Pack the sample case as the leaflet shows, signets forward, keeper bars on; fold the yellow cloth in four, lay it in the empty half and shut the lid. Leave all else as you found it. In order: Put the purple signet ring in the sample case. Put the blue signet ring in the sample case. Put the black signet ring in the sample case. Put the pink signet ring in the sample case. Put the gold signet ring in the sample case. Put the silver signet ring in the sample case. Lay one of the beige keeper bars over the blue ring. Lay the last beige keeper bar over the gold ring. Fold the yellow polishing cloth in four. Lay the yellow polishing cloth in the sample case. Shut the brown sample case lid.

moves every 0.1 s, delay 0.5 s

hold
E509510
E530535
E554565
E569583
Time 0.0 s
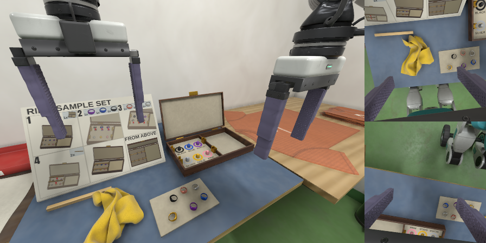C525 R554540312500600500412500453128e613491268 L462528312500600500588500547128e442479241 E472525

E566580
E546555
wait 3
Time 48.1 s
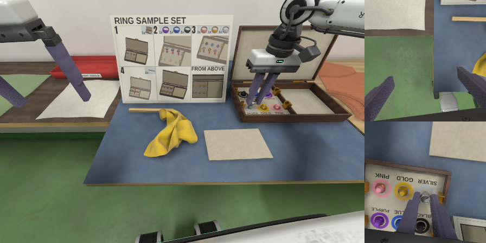C549 R565579346500600500400500499022e613510289 L428548313500600500599500515128e387486249 E491549

R500504500
hold
hold
R500500500500500500510
R500500500500500500504
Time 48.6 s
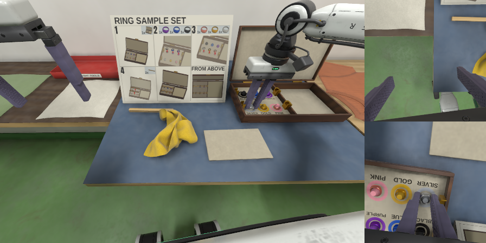C549 R565584346500600500400500499022e613512290 L428548313500600500599500515128e387486249 E491549

R500498500
R500488500
R500476500
R498465500500501500500
R493459500500504500500
R481466500500510500500e485481505
R467479500500517500500
R455491501500523499500
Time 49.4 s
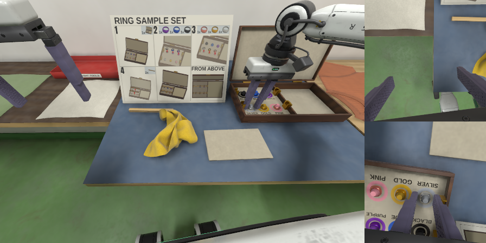C549 R565583346500600500400500499031e613512289 L428548313500600500599500515128e387486249 E491549

R447497501500527500500
R443500501500528500500e461487518
R443501501500529501500e458487516
R444500501500529501500
R444500500500529501500
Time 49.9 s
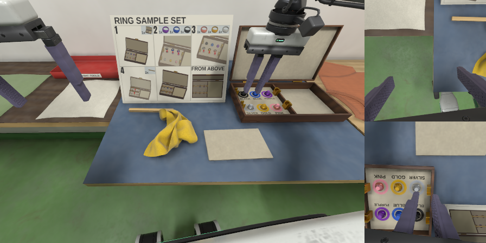C549 R556565346500600500401500514026e607504291 L428548313500600500599500515128e387486249 E491549

R444500501501529501500
R444500501501529500500
R444500501500528500500
R444500501500528501500e447499501
R444501501501529501500
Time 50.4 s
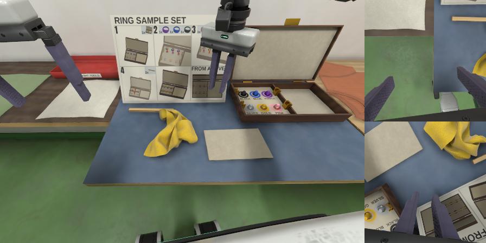C549 R526565347501600499422501563026e585497301 L428548313500600500599500515128e387486249 E491549

R446503501501528501500
R456512501501522500500
R469521501501516500500
R483525501501509501500
R494523501501504501500
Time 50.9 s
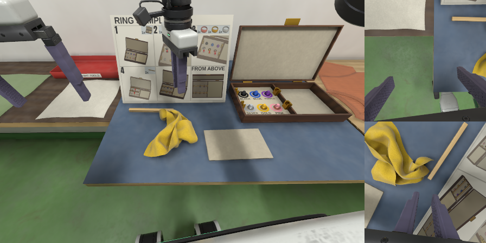C549 R495565347501600499466501594026e556496305 L428548313500600500599500515128e387486249 E491549

R499514501
hold
hold
hold
R500507499
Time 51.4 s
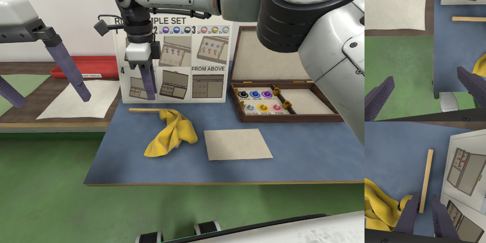C549 R474573347500600499503501600026e535504304 L428548313500600500599500515128e387486249 E491549

R500515498500499500500
R500518499
R499517500
R500515499
R500514499
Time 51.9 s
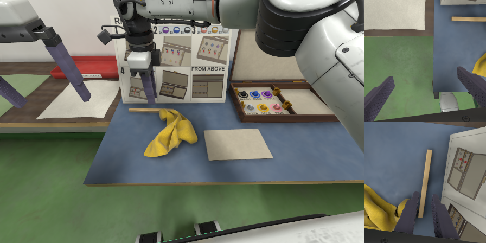C549 R474577347500600500504500600026e535505304 L428548313500600500599500515128e387486249 E491549

R500513500
R500512500
R500507500
hold
hold
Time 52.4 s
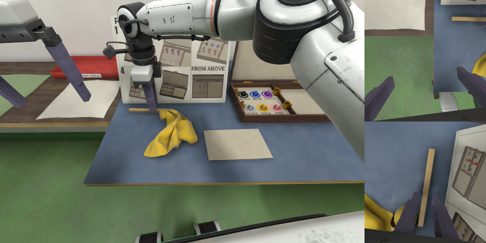C549 R474586347500600500503500600026e536508306 L428548313500600500599500515128e387486249 E491549

R500500500500500500480
hold
hold
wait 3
R500498500
R500489500
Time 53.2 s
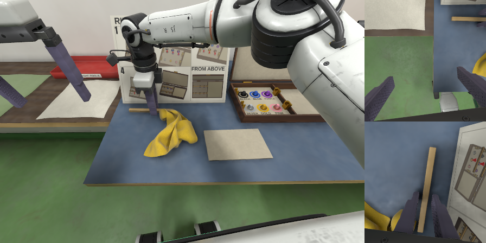C549 R474590347500600500503500600026e536510307 L428548313500600500599500515128e387486249 E491549

R500478500
R501464501
R504455501
R514457502e508478493
R526466505
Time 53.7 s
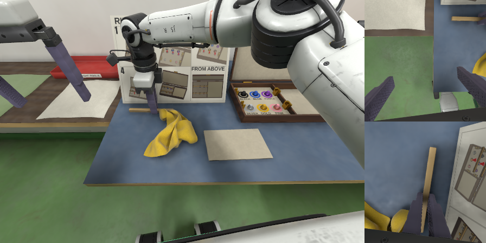C549 R474589347500600500503500600011e536510306 L428548313500600500599500515128e387486249 E491549

R539479508499499500500
R548491509
R552498509
R552499510
R552499510
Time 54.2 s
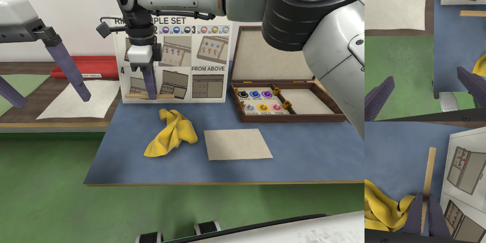C549 R477570347500600500503500600011e538501304 L428548313500600500599500515128e387486249 E491549

R552499510500499499500e538496496
R552500509e536497494
R552500509e535501494
R552499510e533503493
R552499510e531503492
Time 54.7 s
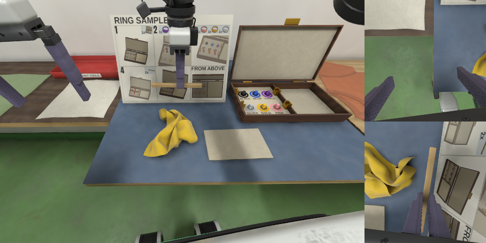C549 R505564353499600500502500600011e565496305 L428548313500600500599500515128e387486249 E491549

R552500510e528504492
R553500510500499500500e526505492
R552499510
R552499510
R552500510500500499500
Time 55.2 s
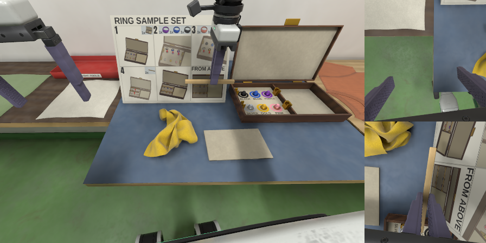C549 R531564358500600500501500600011e581496302 L428548313500600500599500515128e387486249 E491549

R550502509
R543508508500499499500
R534516506
R521521504
R509519502
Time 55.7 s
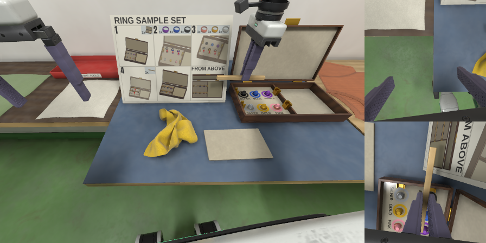C549 R559564363499600500500500600011e596499297 L428548313500600500599500515128e387486249 E491549

R501512501
hold
hold
hold
R500507500
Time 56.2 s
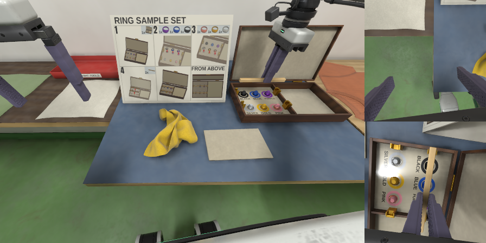C549 R580570367500600499499501600011e603505295 L428548313500600500599500515128e387486249 E491549

R500514501
R500514501
R500511500
R499509500
R500508500
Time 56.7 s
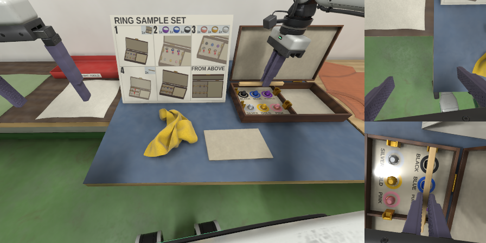C549 R581573367500600500499500600011e603506296 L428548313500600500599500515128e387486249 E491549

R500507500
R500505500
hold
hold
R500504500
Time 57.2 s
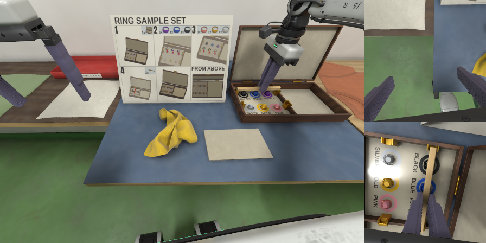C549 R581579367501600500499500600011e604508296 L428548313500600500599500515128e387486250 E491549

R499502500500500502500
R498502500
R497502499
R497504499
R498507500
R500507500
R500505500
hold
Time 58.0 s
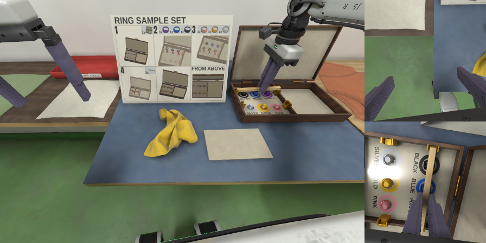C549 R581579367500600500499500600011e604508296 L428548313500600500599500515128e387486249 E491549

hold
R500501500500500500500
hold
hold
hold
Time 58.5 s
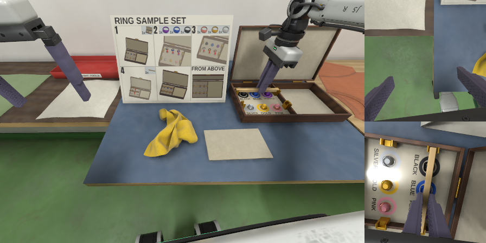C549 R580580367498600500499500600011e605509296 L428548313500600500599500515128e387486249 E491549

R500500500
hold
hold
hold
R500500500500500500515
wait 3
R500498500
R500490500
R499479500499500499500
R499463500
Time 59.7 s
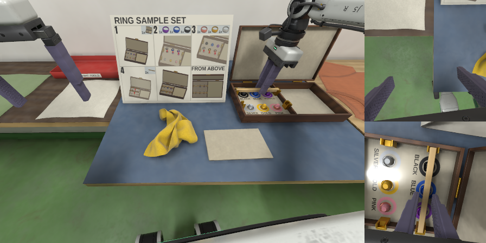C549 R580580367498600500499500600026e605509296 L428548313500600500599500515128e387486249 E491549

R499451500500501500500
R499445499500505502500
R496446498499510503500
R492451497498518506500
R488455497498527510500
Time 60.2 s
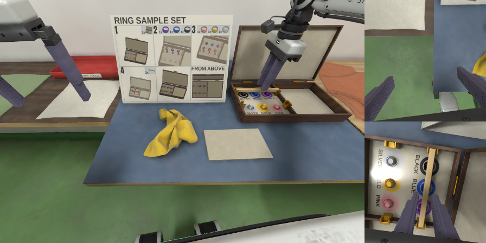C549 R580574367499600499499501600026e604507296 L428548313500600500599500515128e387486249 E491549

R484459497500536514500e502486490
R482461499503542516500e514486482
R484460506505544516500e517488479
R487459516507544516500e514488481
R491460530510542514500
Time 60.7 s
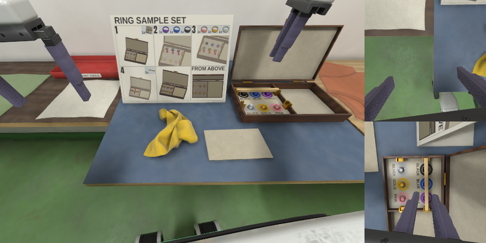C549 R577545366491600499520502598026e598499295 L428548313500600500599500515128e387486249 E491549

R496462542512539511500
R499464548512535508500
R501469546511530506500
R502477536509523503500
R502485525506515501500
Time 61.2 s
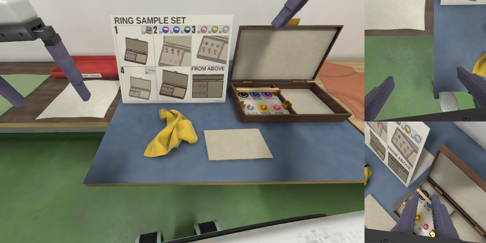C549 R569523370471592525583511555026e603491287 L428548313500600500599500515128e387486249 E491549

R501493513503507500500
hold
R501500500501500500500
hold
R500500500
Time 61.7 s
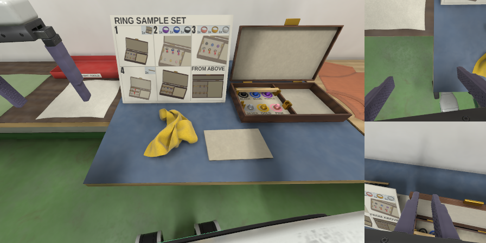C549 R569506392483582555598517506026e593486289 L428548313500600500599500515128e387486249 E491549

E503499
E520494
E549486
E583476
E612468
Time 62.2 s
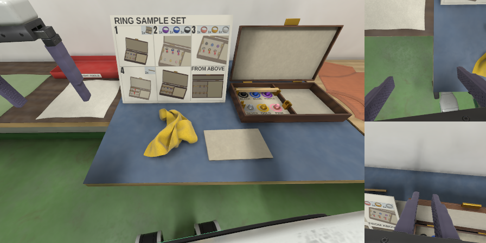C549 R569505394484581557599517503026e591485290 L428548313500600500599500515128e387486249 E491549

E627463
E627464
E611468
E581477
hold
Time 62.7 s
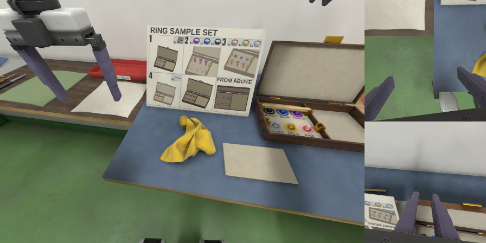C544 R614507365502581559595517474026e604487259 L455550329500600500599500485128e397488281 E509544

hold
hold
hold
hold
hold
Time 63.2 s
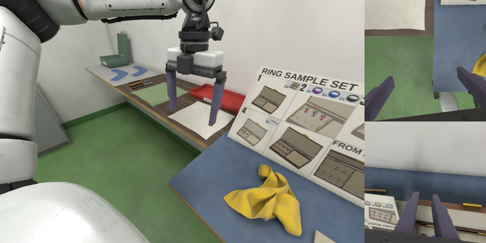C535 R666510288532581550569517429026e604490201 L511553337500600500578500437128e436491324 E539535

hold
R493502490498497502500 L492502506498494501460
R485504478496492503500 L483503514496487502460
R476505465493487504500 L472505524494479501460
R469508456491483505500e501499466 L463507531492472501500
R464511453489479506500 L458509535491468500500e471526507
R463515452487475505500 L457509537491467499460e472527506
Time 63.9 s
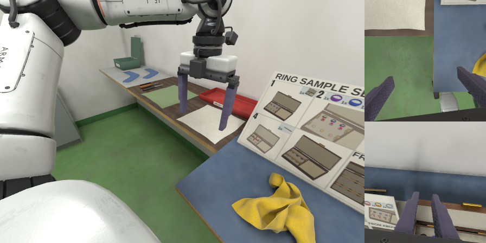C535 R668510281534581549566517427026e603490196 L515553336500600500575500434128e440491326 E541534

R463522455484470504500 L458509538490467498460e474525503
R463528459483465502500 L459509538491467498460e477526502
R465534465482461500500 L459509538492466497460
R468536470483459497500 L460508539492466495460
R472535475485460495500 L460508540493466494461
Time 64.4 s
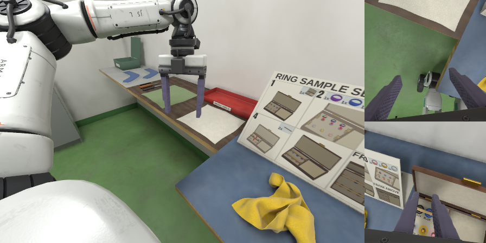C535 R655514262515589543582513444026e604490180 L499556350502599487596494472088e429500329 E541534

R477532478487463494500 L461508541494466493500
R483524484490472495500 L461508542496466492500
R489515490494482497500 L461508544497466492500
R495507495497492499500 L460508545497465492500
R499502499499498500500 L460507545498465491500
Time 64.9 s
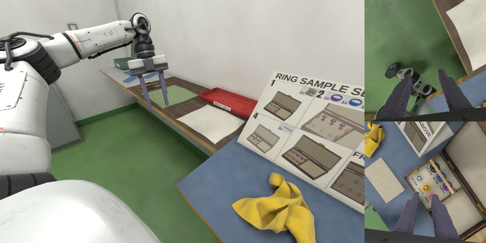C535 R636529241496598517600504504026e606496170 L476560371522595476592488537048e416514330 E541534

R500500500 L461506544500466491500
L463506542501468492500
R500500500 L472504534502476494500
L482502524502484496500
L492501513502492498500
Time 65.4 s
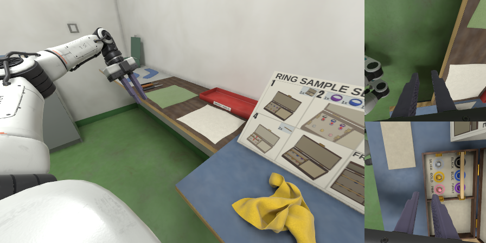C535 R628541233500600500588499547026e608500166 L454565394548587489548484586026e410522329 E541534

L498500505
L500499501
hold
hold
B501500494
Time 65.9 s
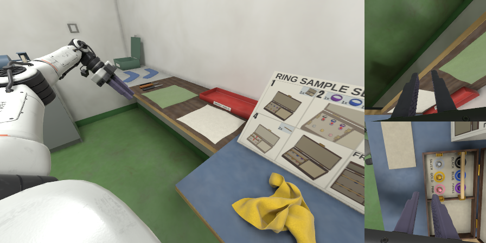C535 R628541233500600500588500547026e608500166 L436568413559579516498481598026e408526328 E541534

B502500484
B504500472
R500500499 L502500500 B505500461
L502500501 B506500451
R500500499 B507499443
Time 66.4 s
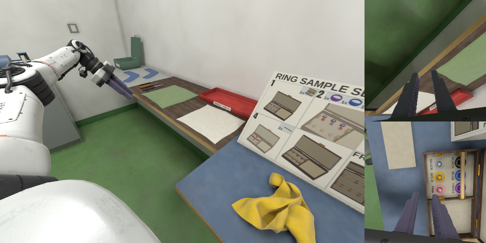C535 R628541233500600500588500547026e608500166 L436568414559579519496480598026e408526328 E541534

L501499500 B508499436
R501501499 L502500500 B509500430
B510500426
B510499424
B510499423
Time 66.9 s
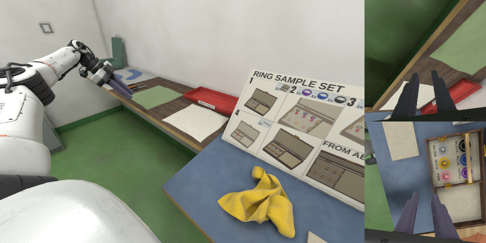C535 R628541233500600500588500547026e608500165 L436568414559579519496480598026e408526328 E541534

L500499500 B509499424
B509499427
B509500433
B508500439
L499500500 B506500447
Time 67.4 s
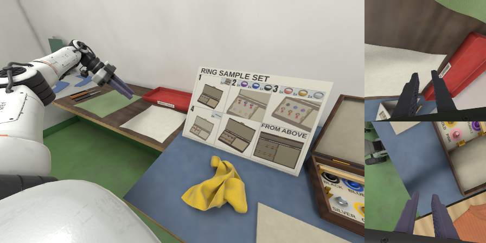C535 R628541233500600500588500547026e606500162 L437568414559579518496480598026e412526331 E541534

B505499456
L498500500 B504500466
R500500501 B503500476
L498500500 B502500488
R499499501 L498499499
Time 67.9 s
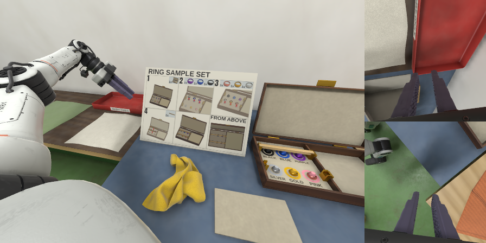C535 R628541233500600501588500547026e608500165 L437568414559579518496480598026e408526328 E541534

hold
R500500501
hold
hold
hold
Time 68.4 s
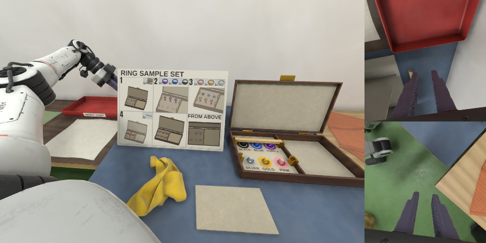C535 R628541233500600501588500547026e608500165 L436568414559579518496480598026e408526328 E541534

L501501500
L509504498498501498500
L518508497496501497500
L527512496495502495500
L534514494494502493500
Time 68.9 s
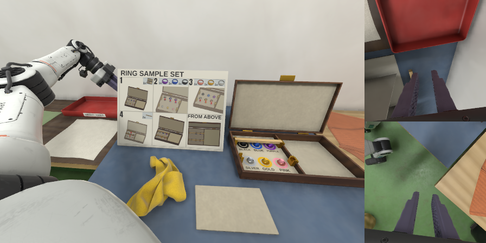C535 R628541233500600500588500547026e608500166 L436568414559579519496480598026e408526328 E541534

L536516493494502493500
L537515493494503493500
L537515493494504492500
L536515494494503493500
L529512495495502494500
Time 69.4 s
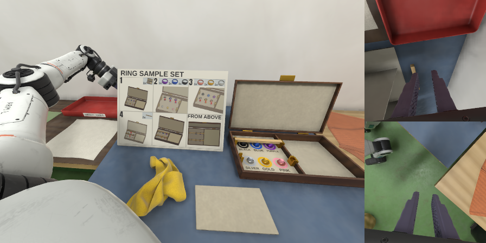C535 R628541233500600500588500547026e608500166 L445572412564576512497486599026e409527329 E541534

L520508496497502496500
L510504498
L503501500500500499500
hold
hold
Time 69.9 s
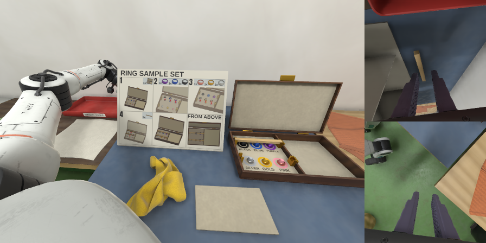C535 R628541233500600500588500547026e608500166 L465581409573568500501498600026e415531333 E541534

L499508497
L499516495
L500518496
L501515497
L500513499
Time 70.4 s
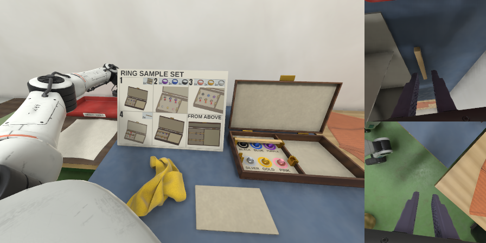C535 R628541233500600500588500547026e608500166 L469582408576565498503500600026e417533334 E541534

L499511500
L500507500
hold
L500500500
hold
